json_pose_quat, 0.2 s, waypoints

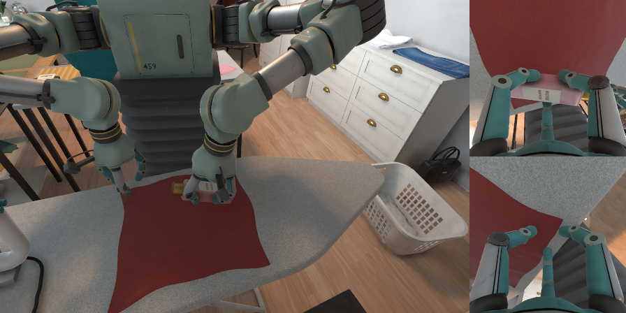R 371 -100 928, -1 0 -100, -98 -20 1, 42, tips 0 -29 147, 25 15 147, -25 15 147. L 447 103 952, -5 -22 -97, 59 -79 15, 43, tips 0 29 145, 23 -10 144, -29 -19 147. Base. Camera 822 126 1394, -75 9 -66, 10 99 1
{"right": {"position": [0.371, -0.100, 0.928], "rotation": [0.002, 0.776, -0.631, -0.002], "gripper": 0.042, "thumb": [0.000, -0.029, 0.147], "index": [0.025, 0.015, 0.147], "middle": [-0.025, 0.015, 0.147]}, "left": {"position": [0.447, 0.103, 0.952], "rotation": [0.097, 0.944, 0.309, -0.056], "gripper": 0.043, "thumb": [0.000, 0.029, 0.145], "index": [0.023, -0.010, 0.144], "middle": [-0.029, -0.019, 0.147]}, "base": [0.000, 0.000, 0.000]}

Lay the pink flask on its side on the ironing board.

{"right": {"position": [0.371, -0.101, 0.928], "rotation": [0.000, 0.775, -0.632, -0.002]}, "left": {"position": [0.483, 0.068, 0.928], "rotation": [-0.054, 0.937, 0.346, 0.002], "gripper": 0.028, "thumb": [0.000, 0.026, 0.144], "index": [0.020, -0.012, 0.143], "middle": [-0.020, -0.010, 0.144]}, "base": [0.001, 0.001, 0.000]}
